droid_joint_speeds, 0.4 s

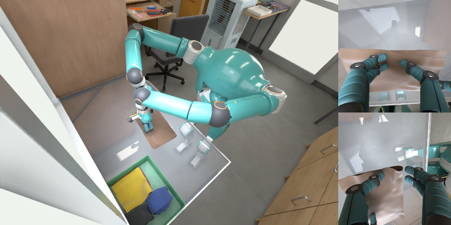R joints 112 80 -84 112 117 -86 -112, 407 -222 876, -33 11 -94, -91 23 34, 44, tips 0 -31 146, 12 30 147, -12 30 147. L joints 126 14 -88 56 -72 85 -37, 514 -131 861, -8 1 -100, -24 -97 1, 27, tips 0 22 145, 12 -24 148, -12 -21 146. Torso joints 382. Base. Camera 814 227 1574, -50 -38 -78, -71 69 12

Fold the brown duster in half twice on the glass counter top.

[0.08, 0.04, 0.03, 0.10, -0.02, 0.00, 0.27, 0.65, 0.000, 0.000, 0.000, 0.000, 0.000, 0.000, 0.000, 0.000, 0.000, 0.02, 0.00, 0.01, -0.02, 0.01, 0.03, -0.01, 0.78, 0.000, 0.000, 0.000, 0.000, 0.005, -0.003, 0.000, 0.000, 0.000, 0.000, 0.000, 0.000, 0.000]
